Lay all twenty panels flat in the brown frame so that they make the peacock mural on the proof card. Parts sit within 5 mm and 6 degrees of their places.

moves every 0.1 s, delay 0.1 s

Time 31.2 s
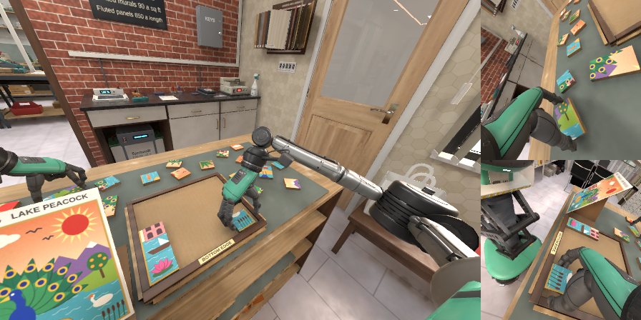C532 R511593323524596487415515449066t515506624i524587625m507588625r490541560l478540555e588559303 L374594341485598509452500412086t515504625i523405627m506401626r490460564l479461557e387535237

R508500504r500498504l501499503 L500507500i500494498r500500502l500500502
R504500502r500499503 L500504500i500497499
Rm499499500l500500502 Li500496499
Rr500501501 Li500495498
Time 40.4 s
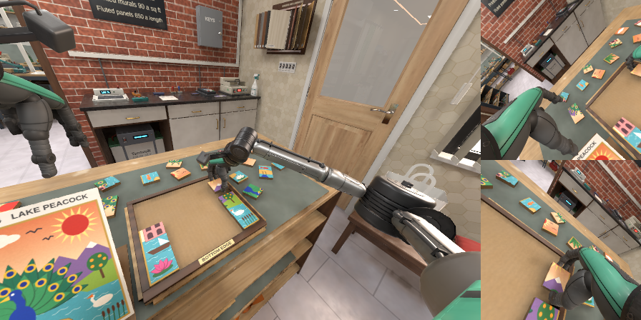C532 R489594357501600500442501581051t515514624i524580625m506581625r490542557l479541551e581559306 L427541312500600500536500407091t515507624i524403627m507398625r490460566l479461560e384526229

R502504501
R501502501
hold
hold
Rt500506500i500497500m500498500
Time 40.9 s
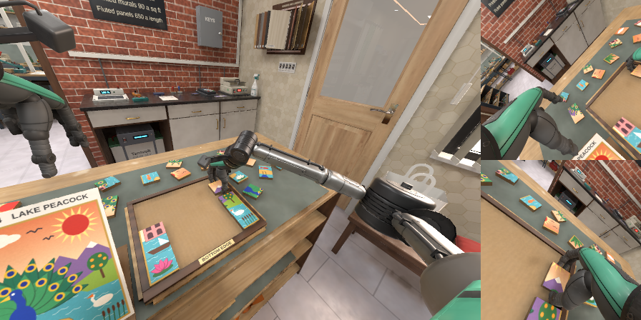C532 R489596358501600500442501581051t515514624i524580625m506581625r490542557l479541551e581560306 L427541312500600500536500407091t515507624i524403627m507398625r490460566l479461560e384526229

R501500500499500499500t500502500i500499500m500499500
R501499500498500499500t500499500i500501500m500501500
R500498501497500498500t500499500i500501500m500501500
R500497502494496495500t500498500i500502500m500502500
R500495502491493493500t500498500i500503500m500503500
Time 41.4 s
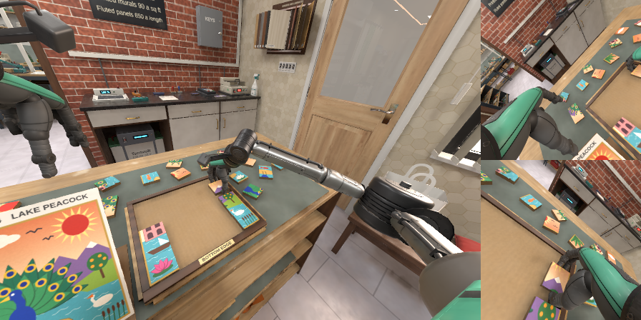C532 R489595358504600496441505581054t515512624i524582625m506582625r490542557l479541551e579559307 L427541312500600500536500407091t515507624i524403627m507398625r490460566l479461560e384526229

R501495500491494494500t500494500i500506500m500506500r500499501l500499501
R504497496494497496500m500504500r500500503l500499504
R508498491i500503500r500499504l500499503
R511499489500500499500l501499506e513496497
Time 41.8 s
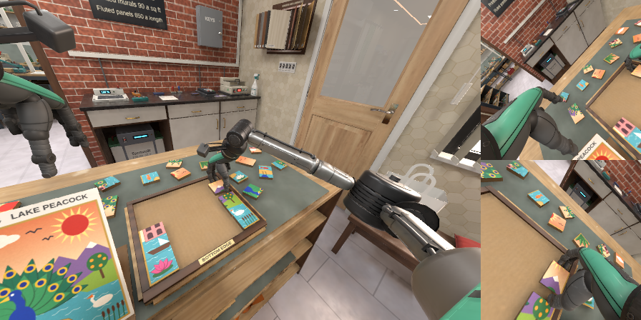C532 R491594356512598486437518575065t515507624i524588626m506587625r490542559l478540554e577557308 L427541312500600500536500407091t515507624i524403627m507398625r490460566l479461560e385526229

R510500490r500497504
R506500494r500498503
R502500497r500499503l500500502
Ri499498500
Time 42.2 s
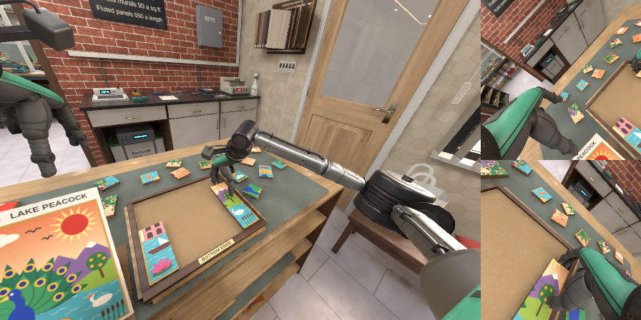C532 R494593353512598487437518575067t515506624i524589625m506588625r490539563l479539559e580556307 L427541311500600500536500407091t515507624i524403627m507398625r490460566l479461560e384526229

hold
Rr500501501
Ri500497500r500501501
R500498501r500501501
R499496502
R499492502i500497500m500499500r500500501
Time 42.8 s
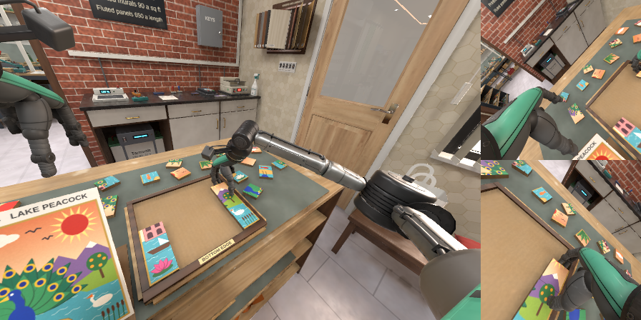C532 R494593353512598486437518575067t515506624i524588625m506588625r490540565l479539559e580556307 L427541311500600500536500407091t515507624i524403627m507398625r490460566l479461560e385526229

R499488500
R499487500
R500488500i500501500
R500493500
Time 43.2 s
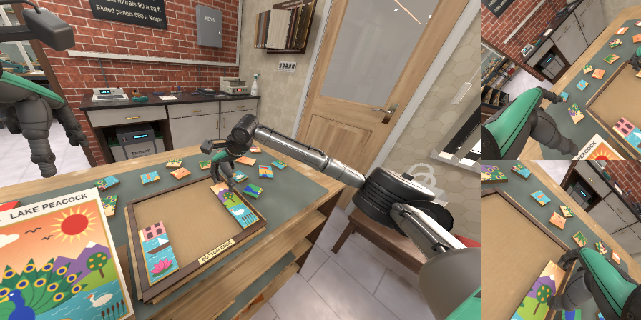C532 R493589354512598486437518575065t515506624i524586625m506587625r490540566l479539559e579554308 L427541311500600500536500407091t515507624i524403627m507398625r490460566l479461560e384526229

R500497499
hold
R500499500
B500500499
B500494490
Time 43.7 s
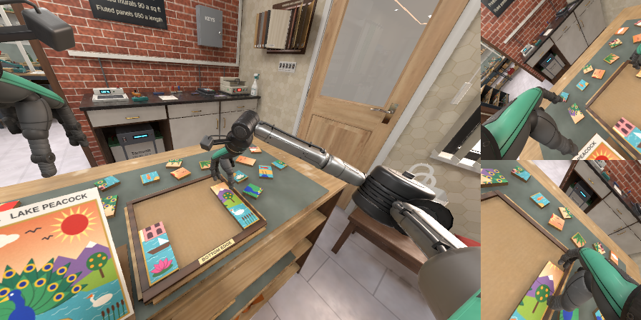C532 R493587354512598486437518575066t515506624i524587625m506587625r490540566l479539559e579554308 L427541311500600500536500407091t515507624i524403627m507398625r490460566l479461560e384526229

B501483473
B501471455
B501463444
L506499503500500501500 B501460439
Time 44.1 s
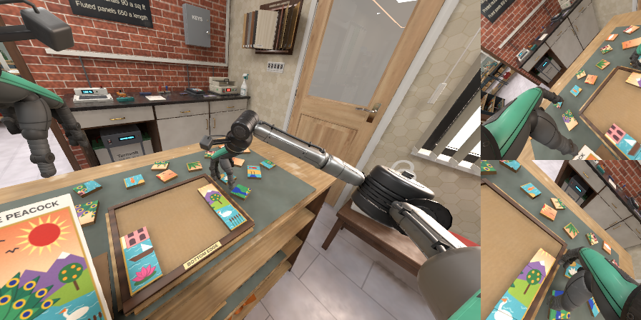C532 R494587354513598487437519575066t515506624i524587625m506587625r490540566l479539559e584554308 L427541311501600500536500407091t515507624i524403627m507398625r490460566l479461560e388526233

B502463442
L498499497 B501471452
B501481469
B500492487
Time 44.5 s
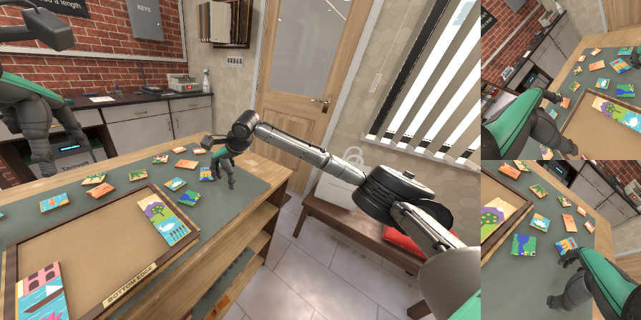C532 R493588354512598486437518575066t515506624i524587625m506587625r490540566l479539559e579554307 L427540311500600500536500407091t515507624i524403627m507398625r490460566l479461560e384526229

hold
hold
hold
hold
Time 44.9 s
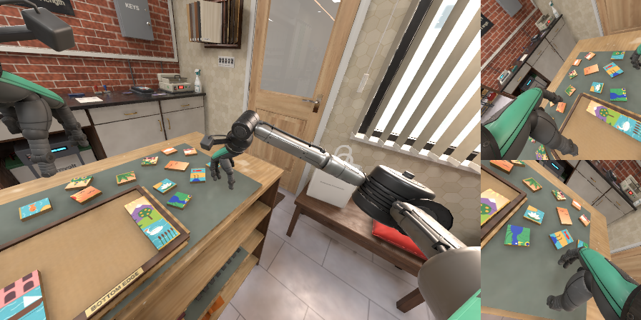C532 R493587354512598486437518575066t515506624i524587625m506587625r490540566l479539559e579554308 L427541312500600500536500407091t515507624i524403627m507398625r490460566l479461560e385526229

R501500501i500501500m500501500
R494500500500499501500t500497500i500504500m500504500
R485499500501497501500
R471499501502495502500t500497500
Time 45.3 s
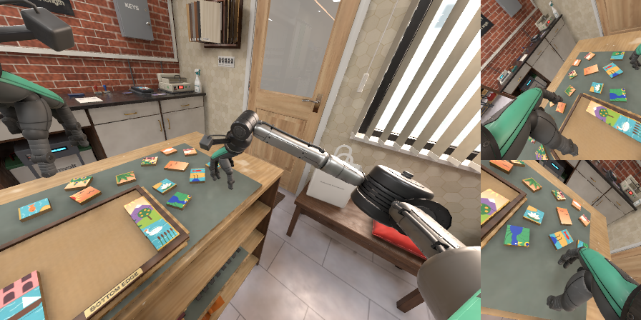C532 R491588354512598487436518575069t515505624i524589625m506589625r490540566l479539559e577554309 L427541312500600500536500407091t515507624i524403627m507398625r490460566l479461560e384526229

R459500502503493503500
R448500502504490504500
R442500502505489505500
R438500502505488506500
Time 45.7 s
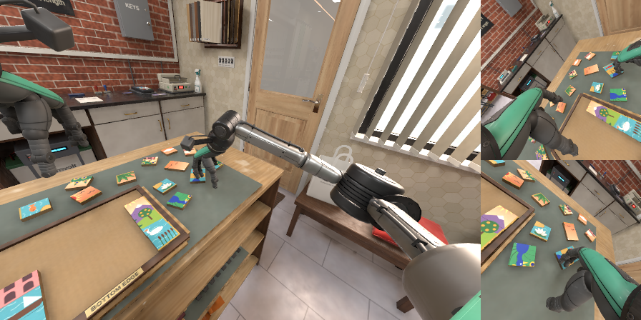C532 R473587355509599492427512567073t515503624i524591625m506591625r490540566l479539559e561556312 L427541312500600500536500407091t515507624i524403627m507398625r490460566l479461560e384526229

R439501502504488506500e453498501
R445504502503490505500e457497498
R455508502503492505500
R473512501502495504500
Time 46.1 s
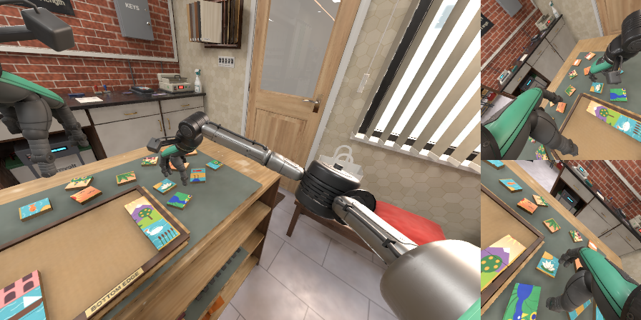C532 R449589356503600498416504555073t515503624i524591625m506591625r490540566l479539559e543555311 L427541312500600500536500407091t515507624i524403627m507398625r490460566l479461560e385526229

R489513501
R498508501
hold
R500500500501500500500
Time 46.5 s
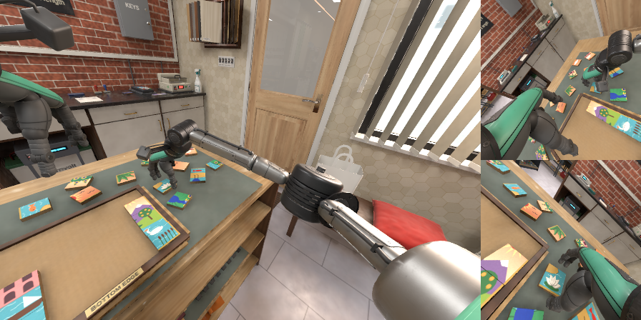C532 R443593357500600499415501552073t515503624i524591625m506591625r490540566l479539559e540557311 L427540311500600500536500407091t515507624i524403627m507398625r490460566l479461560e384526229

hold
hold
R500504499500499500500t500503500i500497500m500497500
R499509498500499499500i500498500m500498500
